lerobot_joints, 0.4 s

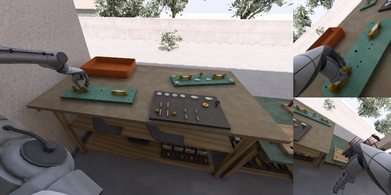R joints 15 136 -14 127 109 -36 36, 501 -450 255, 0 0 -100, 100 0 0, 104, tips 9 -10 133, 25 112 135, 7 113 135, -11 113 131. L joints 38 113 -61 94 124 -33 -19, 481 715 66, -2 0 -100, -100 4 2, 21, tips 16 -32 134, 26 -69 135, 7 -69 135, -11 -44 67. Torso joints 572. Base. Head 29 39. Camera 127 43 482, 68 38 -63, 49 -87 0
{"right_j1.pos": 15.4, "right_j2.pos": 136.1, "right_j3.pos": -13.7, "right_j4.pos": 126.9, "right_j5.pos": 109.3, "right_j6.pos": -36.5, "right_j7.pos": 35.6, "right_grip.pos": 100, "right_thumb_x.pos": 8.8, "right_thumb_y.pos": -10.0, "right_thumb_z.pos": 133.1, "right_index_x.pos": 24.9, "right_index_y.pos": 112.2, "right_index_z.pos": 134.9, "right_middle_x.pos": 6.5, "right_middle_y.pos": 112.7, "right_middle_z.pos": 135.3, "right_ring_x.pos": -11.4, "right_ring_y.pos": 113.1, "right_ring_z.pos": 131.3, "left_j1.pos": 38.1, "left_j2.pos": 113.4, "left_j3.pos": -61.3, "left_j4.pos": 94.2, "left_j5.pos": 124.1, "left_j6.pos": -33.2, "left_j7.pos": -18.9, "left_grip.pos": 20, "left_thumb_x.pos": 15.5, "left_thumb_y.pos": -32.0, "left_thumb_z.pos": 134.1, "left_index_x.pos": 26.1, "left_index_y.pos": -69.1, "left_index_z.pos": 135.4, "left_middle_x.pos": 6.5, "left_middle_y.pos": -69.0, "left_middle_z.pos": 135.0, "left_ring_x.pos": -10.7, "left_ring_y.pos": -43.8, "left_ring_z.pos": 66.7, "t1.pos": 572.0, "forward.pos": 0.0, "left.pos": 0.0, "turn_left.pos": 0.0, "pan.pos": 29.4, "tilt.pos": 38.6}

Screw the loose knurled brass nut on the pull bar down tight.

{"right_j1.pos": 15.4, "right_j2.pos": 136.1, "right_j3.pos": -13.7, "right_j4.pos": 127.0, "right_j5.pos": 109.2, "right_j6.pos": -36.4, "right_j7.pos": 35.7, "right_grip.pos": 100, "right_thumb_x.pos": 8.8, "right_thumb_y.pos": -9.9, "right_thumb_z.pos": 133.1, "right_index_x.pos": 24.9, "right_index_y.pos": 112.2, "right_index_z.pos": 134.9, "right_middle_x.pos": 6.5, "right_middle_y.pos": 112.7, "right_middle_z.pos": 135.4, "right_ring_x.pos": -11.4, "right_ring_y.pos": 113.1, "right_ring_z.pos": 131.4, "left_j1.pos": 33.1, "left_j2.pos": 116.4, "left_j3.pos": -63.8, "left_j4.pos": 107.2, "left_j5.pos": 73.9, "left_j6.pos": -28.0, "left_j7.pos": 53.4, "left_grip.pos": 21, "left_thumb_x.pos": 15.8, "left_thumb_y.pos": -31.8, "left_thumb_z.pos": 134.2, "left_index_x.pos": 26.1, "left_index_y.pos": -69.3, "left_index_z.pos": 135.4, "left_middle_x.pos": 6.5, "left_middle_y.pos": -68.5, "left_middle_z.pos": 134.9, "left_ring_x.pos": -10.6, "left_ring_y.pos": -43.5, "left_ring_z.pos": 71.1, "t1.pos": 572.5, "forward.pos": 0.0, "left.pos": 0.1, "turn_left.pos": 0.0, "pan.pos": 29.3, "tilt.pos": 38.7}
